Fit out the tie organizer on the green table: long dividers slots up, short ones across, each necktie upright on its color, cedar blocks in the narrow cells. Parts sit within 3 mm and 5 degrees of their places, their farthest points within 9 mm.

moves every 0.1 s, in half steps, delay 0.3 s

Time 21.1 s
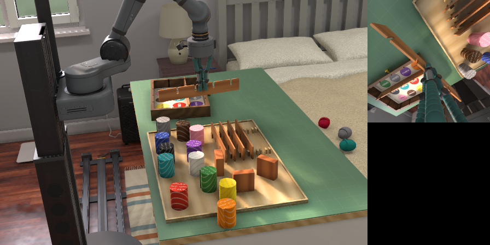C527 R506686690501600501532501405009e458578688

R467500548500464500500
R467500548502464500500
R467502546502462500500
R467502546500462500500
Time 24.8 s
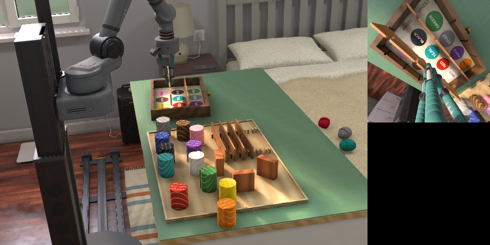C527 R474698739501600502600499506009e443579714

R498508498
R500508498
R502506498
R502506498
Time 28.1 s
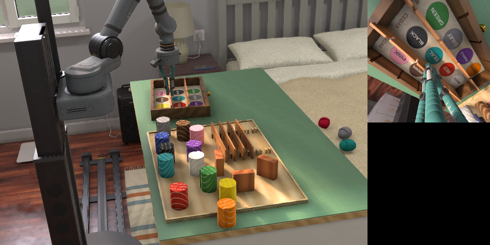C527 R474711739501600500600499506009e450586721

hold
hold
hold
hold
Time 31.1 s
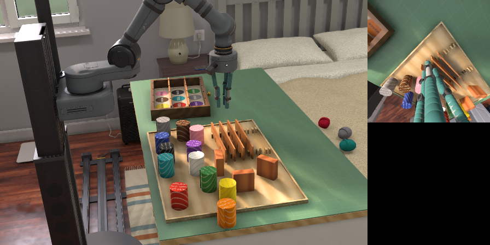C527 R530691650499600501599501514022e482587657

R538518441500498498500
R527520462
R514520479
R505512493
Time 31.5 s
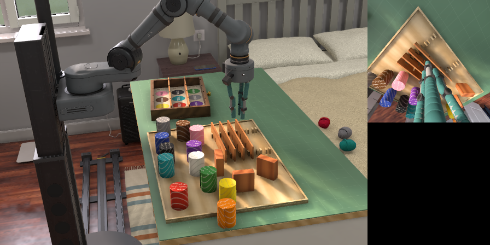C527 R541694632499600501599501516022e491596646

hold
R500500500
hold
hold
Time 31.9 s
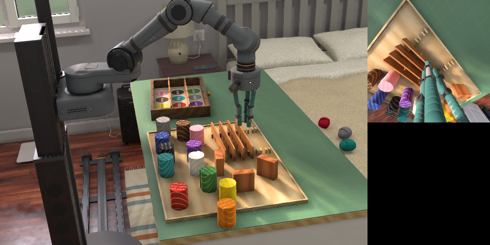C527 R543697628500600501599500517022e492598643

hold
R500522500
R498542500
R500550500
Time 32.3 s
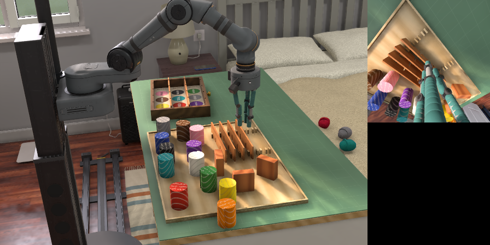C527 R543697628500600500599500516022e492598643

R502544500
R500536500
R500528500
R500516500
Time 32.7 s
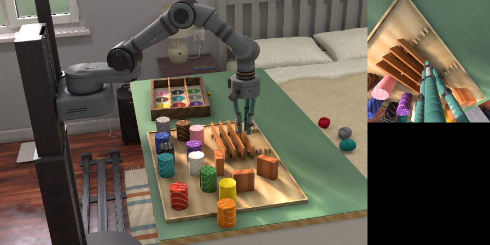C527 R543707628500600501599500516022e495602643

hold
R500500500
R500500500500500498478
hold
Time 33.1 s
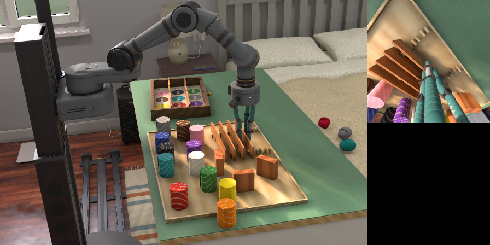C527 R543711627500600500599500516022e496604642

hold
hold
hold
hold
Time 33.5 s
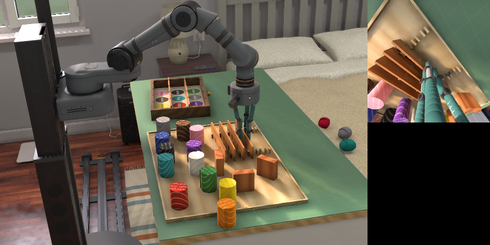C527 R543711627501600500599499516012e496604643

hold
hold
hold
hold
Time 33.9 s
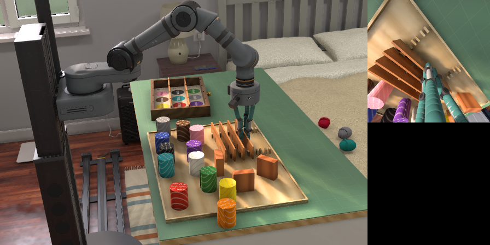C527 R543711627501600500599499516011e496604643

R500474500
R500450502
R497438507500502500500
R491438516500506500500
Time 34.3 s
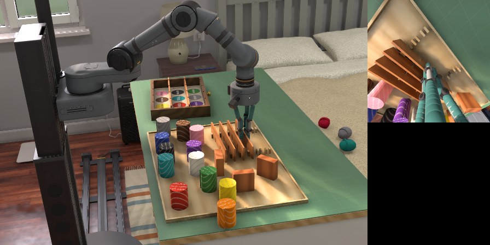C527 R543709627501600500599499516010e495603643

R479452545500516500500
R467468575500524500500
R458478591498530502500
R455484596500532502500e465470573
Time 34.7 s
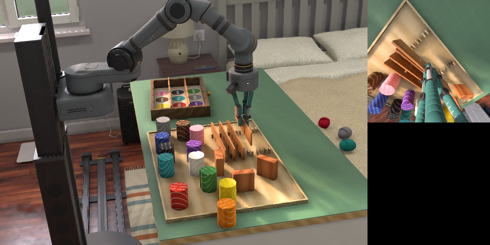C527 R541696632502600500599498510010e490595647

R455488596500532502500
R456490598500534502500
R454492598500534502500
R456494598500534502500
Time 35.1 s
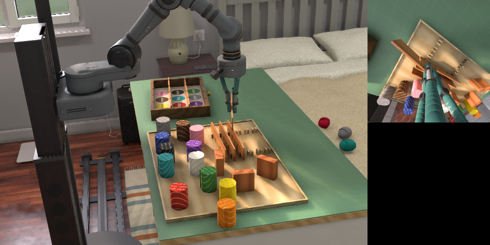C527 R532692653502600500599498487010e481587662

R456494598500534500500
R456494598500534500500
R456496598502534502500
R456496598502534502500
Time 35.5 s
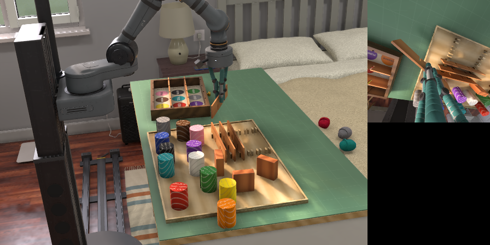C527 R522691675502600500592498461010e472583677

R456498598502534500500
R454498598500534500500
R456498598500534500500
R456498598502534500500
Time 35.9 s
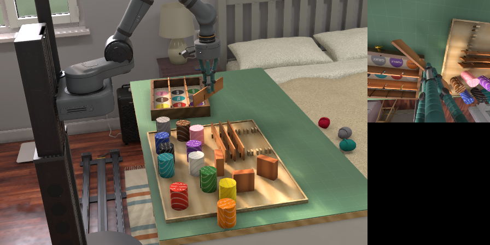C527 R513690697502600500579498439010e464580690

R456498599502534500500
R456500598502534502500
R456500598502532500500
R456500598502534500500
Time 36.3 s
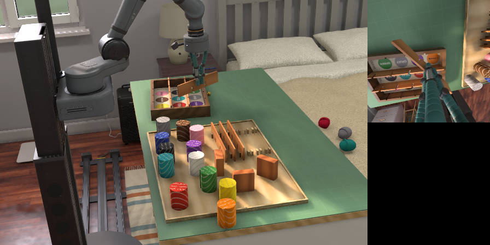C527 R503690718503600500561498421010e456580702

R456502599502534500500
R456504599502534500500
R457504595502534500500
R459504593502532500500
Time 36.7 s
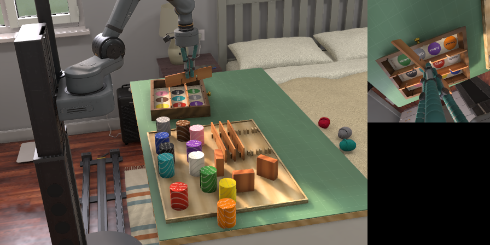C527 R493690740503600500539499408010e450582714

R463506584502528500500
R468508570502524500500
R478510550502518500500
R488514529502510500500
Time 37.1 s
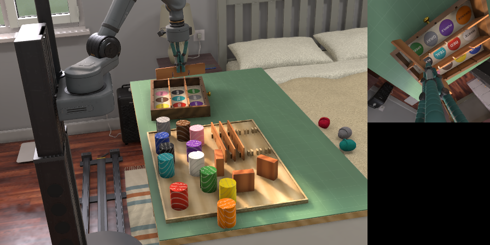C527 R484691761503600500516500401010e445586726

R495520513502504500500e493514516
R499520504e496512511
R498512500
R500504498
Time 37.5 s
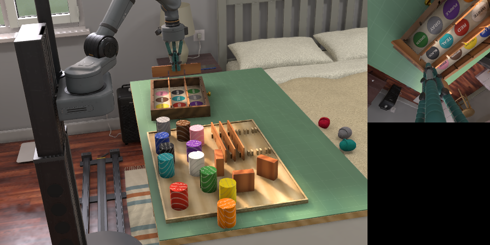C527 R481694768503600501506500400010e443590732

hold
hold
hold
hold
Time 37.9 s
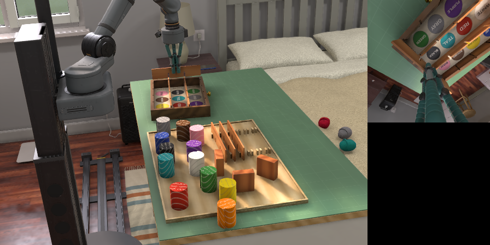C527 R480696769503600501506501400010e443591732

hold
R500504500
R500508500
R500510502
R500510502
R498510502
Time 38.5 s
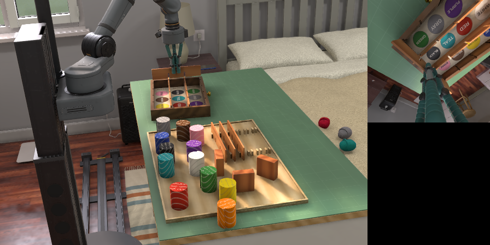C527 R480697769503600501506501400010e443591733

R498510500
R500510500
R502510500
R500510500
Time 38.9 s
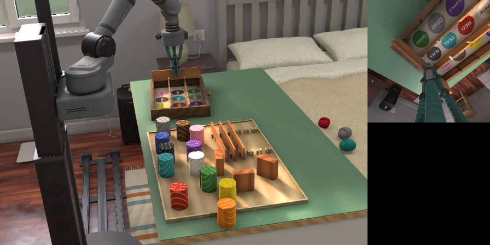C527 R480699769503600501506501400010e444592733

R500508500502502498500
R498508500
R498506500500500498500
hold
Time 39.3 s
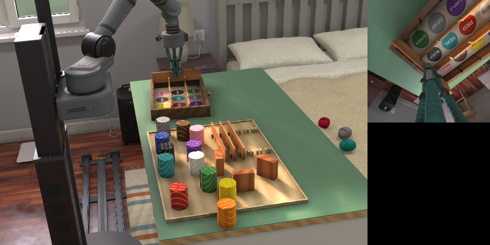C527 R480701769503600501506501400010e444593734

R500506502
R500508500500500502500
R500512500
R500510502500500502500
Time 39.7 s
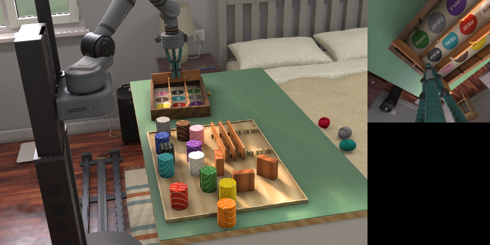C527 R480702769504600501506501400010e444593734

R500506502
hold
hold
hold
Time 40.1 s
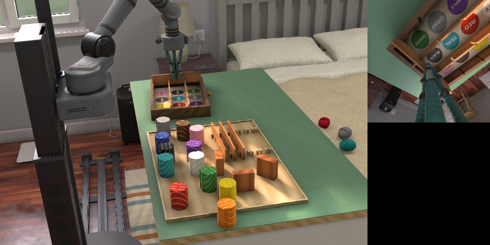C527 R480704769503600501506501400010e445594735

R500504500
R500510500500500502500
R500512502
R500512502
R500510502500500502500
R500510500
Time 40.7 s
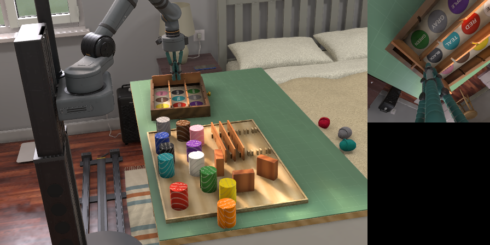C527 R480705769502600501506501400010e446595735

R500512500
R500512500
R500512500
R500512502
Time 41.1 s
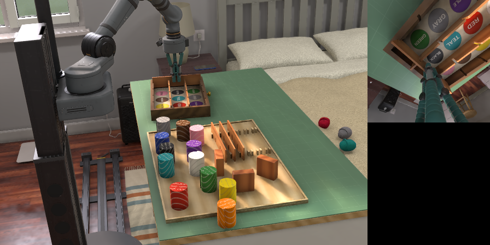C527 R480707769501600501506501400010e447596736

R500512502
R500510502
R500512502
R500512502
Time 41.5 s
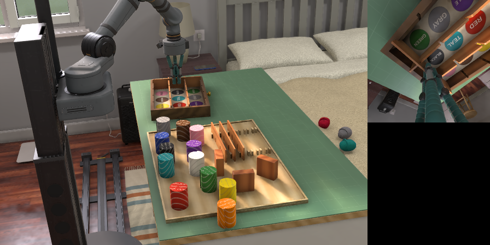C527 R480710769501600501506501400010e447597737

hold
hold
R500500502
hold
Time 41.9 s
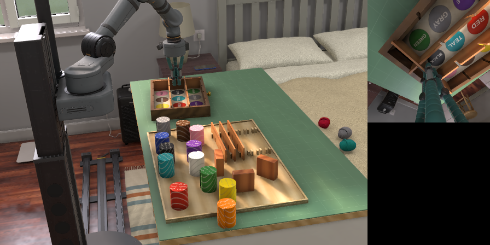C527 R480711769501600501506501400010e448598737

hold
hold
R500500500
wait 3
R500500500500500500512
hold
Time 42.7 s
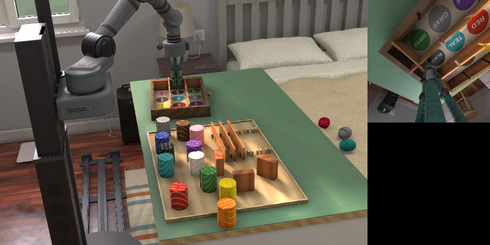C527 R480711769501600501506501400010e448598737

hold
hold
hold
hold
